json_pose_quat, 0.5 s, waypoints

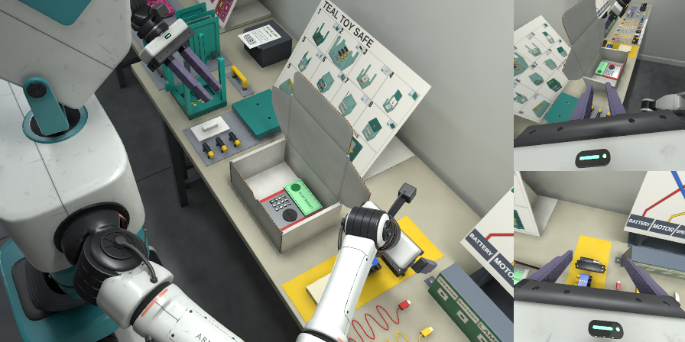R 593 -366 892, 62 3 -79, 5 -100 0, 127. L 409 133 1012, 36 -70 -61, -89 -46 0, 30. Base. Camera 57 -634 1770, 33 53 -78, 85 -52 1
{"right": {"position": [0.593, -0.366, 0.892], "rotation": [0.009, -0.945, -0.024, -0.326], "gripper": 0.127}, "left": {"position": [0.409, 0.133, 1.012], "rotation": [0.229, 0.767, -0.468, 0.375], "gripper": 0.030}, "base": [0.000, 0.000, 0.000]}

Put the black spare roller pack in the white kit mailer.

{"right": {"position": [0.594, -0.357, 0.836], "rotation": [0.007, -0.945, -0.019, -0.326]}}
